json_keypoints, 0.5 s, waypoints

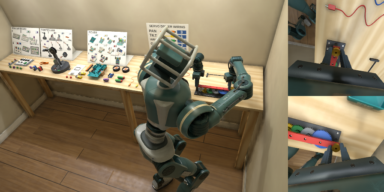R 544 44 77, 0 -1 -100, 93 -36 0, 25. L 391 218 75, -1 0 -100, 76 65 0, 25. Base. Camera -378 -743 1067, 26 71 -66, 88 -45 -14
{"right": {"points": [544.7, 45.2, 197.1, 523.2, 51.8, 77.1, 565.4, 35.7, 77.1]}, "left": {"points": [391.6, 217.6, 195.4, 408.0, 232.8, 75.4, 373.6, 203.5, 75.5]}, "base": [0.0, 0.0, 0.000]}

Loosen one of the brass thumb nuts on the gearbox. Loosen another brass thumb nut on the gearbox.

{"right": {"points": [545.2, 44.4, 198.6, 530.6, 31.6, 78.8, 557.9, 55.4, 78.4]}, "left": {"points": [392.6, 217.1, 197.4, 388.4, 234.6, 77.5, 396.7, 199.9, 77.4]}, "base": [-0.1, 0.0, 0.000]}
